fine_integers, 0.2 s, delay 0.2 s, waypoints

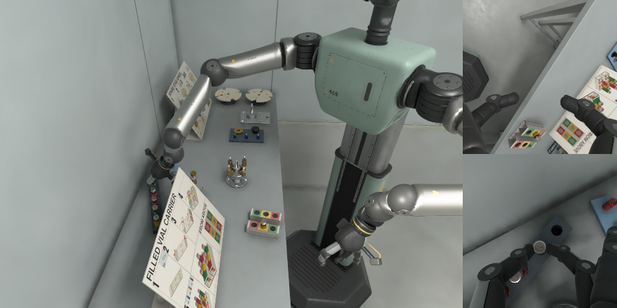R 655 -484 923, 22 -54 -81, -93 -37 -1, 12, tips 0 -16 145, 23 94 137, 0 14 146, -23 91 139. L 452 236 983, 43 -18 -88, 87 -18 46, 54, tips 0 37 133, 23 -102 129, 0 -35 134, -23 -103 129. Base. Camera 1001 470 1808, -49 -61 -62, -77 63 -1
65501,-48392,92275,22365,-15283,7199,1193,0,-1568,14464,2303,9372,13671,0,1394,14603,-2303,9082,13876,45243,23635,98343,21145,16762,3201,5406,0,3668,13262,2303,-10223,12925,0,-3507,13414,-2303,-10266,12886,0,0,0

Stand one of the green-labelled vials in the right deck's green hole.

65209,-48355,95269,22392,-15265,7254,39,0,-358,14005,2303,8972,13971,0,-349,13830,-2303,8982,13976,45206,23617,98371,21144,16758,3210,5450,0,3725,13251,2303,-10249,12902,0,-3516,13404,-2303,-10249,12902,10,5,-1
